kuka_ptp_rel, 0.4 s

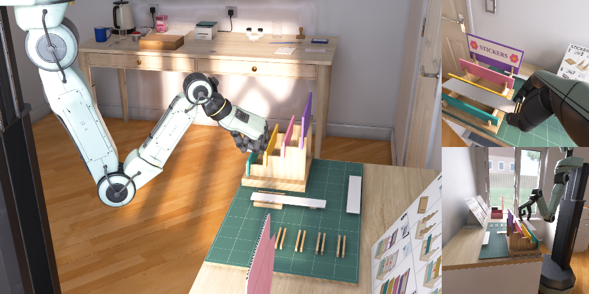R joints -17 10 134 0 -101 34, 543 186 149, 6 37 -93, 99 -16 0, 16, tips 20 33 148, 20 81 150, 8 54 76, -14 52 68. Torso joints 621. Base. Camera 594 -1201 793, -9 90 -42, 100 9 -2

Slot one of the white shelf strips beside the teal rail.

PTP_REL {A1 -1.74, A2 -1.72, A3 -1.60, A4 -1.20, A5 3.30, A6 1.10}
GRIP(0.1)
